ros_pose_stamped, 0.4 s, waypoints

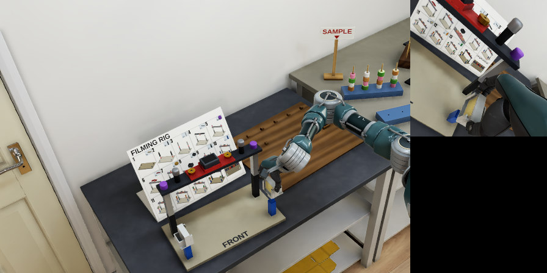R 447 -322 942, 0 -1 -100, 36 -93 1, 52, tips 15 14 124, 24 81 125, 7 81 125, -10 43 56, -22 42 51. Base. Camera 713 740 2085, -4 -77 -64, -98 15 -11
pose: {position: {x: 0.4469, y: -0.3222, z: 0.9416}, orientation: {x: 0.983, y: 0.184, z: 0.001, w: 0.005}}
gripper: {position: 0.0521}
thumb: {thumb_x: 0.0146, thumb_y: 0.0142, thumb_z: 0.1244}
index: {index_x: 0.0241, index_y: 0.0812, index_z: 0.1253}
middle: {middle_x: 0.0065, middle_y: 0.0813, middle_z: 0.1250}
ring: {ring_x: -0.0098, ring_y: 0.0429, ring_z: 0.0557}
little: {little_x: -0.0219, little_y: 0.0417, little_z: 0.0511}
base: {forward: 0.0000, left: 0.0000, turn_left: 0.000}

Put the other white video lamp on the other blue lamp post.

pose: {position: {x: 0.4470, y: -0.3239, z: 0.9359}, orientation: {x: 0.984, y: 0.177, z: 0.005, w: 0.002}}
gripper: {position: 0.0371}
thumb: {thumb_x: 0.0171, thumb_y: 0.0441, thumb_z: 0.1174}
index: {index_x: 0.0226, index_y: 0.0659, index_z: 0.1233}
middle: {middle_x: 0.0060, middle_y: 0.0656, middle_z: 0.1212}
ring: {ring_x: -0.0099, ring_y: 0.0427, ring_z: 0.0558}
little: {little_x: -0.0216, little_y: 0.0417, little_z: 0.0512}
